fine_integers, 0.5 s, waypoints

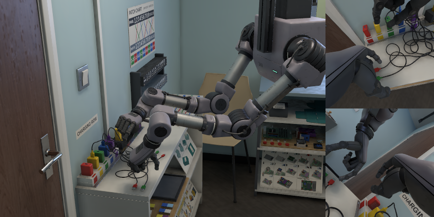R 684 7 148, 57 44 -69, 22 73 65, 7, tips 21 28 125, 22 66 125, 5 34 76, -11 32 67, -26 33 61. L 618 101 66, -26 -18 -95, -94 28 20, 46, tips 15 -5 123, 24 -89 124, 5 -44 74, -11 -40 66, -27 -38 59. Base. Camera 845 1412 785, -21 -92 -34, -97 23 -3
68417,673,14769,5663,24376,8339,709,2081,2792,12470,2218,6615,12507,500,3388,7606,-1058,3230,6715,-2599,3273,6074,61780,10072,6579,17192,-22425,-242,4648,1502,-468,12302,2433,-8866,12437,500,-4366,7390,-1130,-3999,6583,-2707,-3771,5938,0,0,0

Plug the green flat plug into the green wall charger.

68497,610,14839,5652,24366,8352,763,2151,2717,12409,2230,6609,12509,500,3374,7669,-1011,3167,6789,-2629,3273,6076,61886,10009,6625,17194,-22436,-257,4613,1512,-456,12300,2466,-8857,12441,500,-4367,7401,-1132,-4002,6590,-2708,-3770,5947,-2212,-11883,1898
